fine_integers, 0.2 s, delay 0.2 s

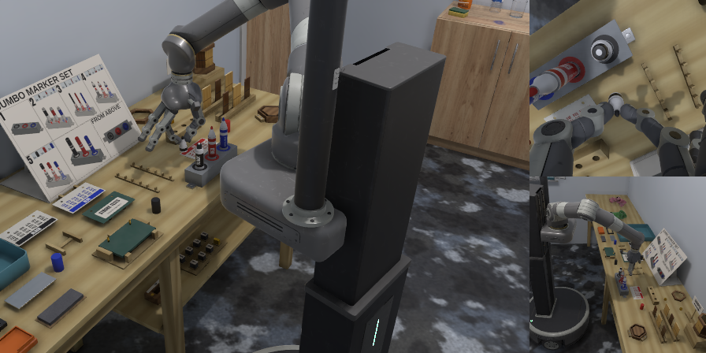R 607 -136 913, 2 3 -100, 34 94 4, 7, tips 0 -17 176, 30 110 168, 0 13 178, -30 112 167. Camera -494 801 1717, 53 -64 -55, -75 -66 4
60692,-13559,91314,5414,30804,576,687,0,-1729,17565,3034,10978,16836,0,1287,17816,-3034,11164,16746

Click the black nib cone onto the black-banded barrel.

56938,-13439,99177,5179,30887,591,0,0,-1203,17391,3034,10262,17194,0,512,17535,-3034,10596,17115
